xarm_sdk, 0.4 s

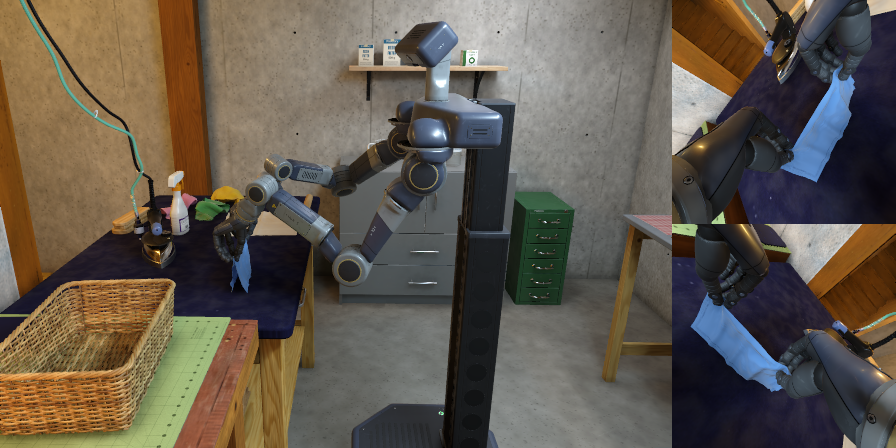R 581 -78 962, 1 0 -100, 93 37 1, 0, tips 16 44 122, 21 57 124, 4 55 124, -12 54 122, -27 56 109. L 582 75 961, 1 0 -100, -92 40 -1, 0, tips 14 -38 125, 20 -50 126, 5 -49 125, -13 -47 122, -27 -49 110. Base. Camera 241 1424 1511, 4 -95 -32, -100 -4 0
right.set_servo_cartesian([581.3, -77.9, 961.9, 179.5, 0.0, 111.7])
right.set_gripper_position(0)
right.move_thumb(15.7, 43.7, 121.6)
right.move_index(21.1, 56.9, 124.3)
right.move_middle(4.1, 55.5, 124.0)
right.move_ring(-12.3, 53.8, 121.8)
right.move_little(-27.4, 55.7, 109.4)
left.set_servo_cartesian([581.9, 74.6, 961.4, -179.7, 0.1, -113.3])
left.set_gripper_position(0)
left.move_thumb(14.2, -37.8, 125.0)
left.move_index(20.5, -50.5, 125.6)
left.move_middle(4.5, -48.6, 125.4)
left.move_ring(-12.6, -47.0, 121.7)
left.move_little(-27.2, -49.2, 109.5)
base.move(0.0, 0.0, 0.0)

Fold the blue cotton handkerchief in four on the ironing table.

right.set_servo_cartesian([606.8, -78.3, 984.1, 179.5, 0.0, 111.7])
right.move_thumb(16.1, 48.8, 119.5)
right.move_index(20.7, 51.6, 122.4)
right.move_middle(4.2, 54.9, 123.5)
right.move_ring(-12.3, 54.4, 121.8)
right.move_little(-27.3, 56.3, 109.4)
left.set_servo_cartesian([606.8, 75.4, 983.9, -179.7, 0.1, -113.3])
left.set_gripper_position(2)
left.move_thumb(16.5, -55.1, 119.2)
left.move_index(19.6, -38.6, 121.7)
left.move_middle(4.3, -45.7, 123.7)
left.move_ring(-12.6, -47.1, 121.7)
left.move_little(-27.1, -49.2, 109.5)
base.move(0.0, -0.1, 0.0)
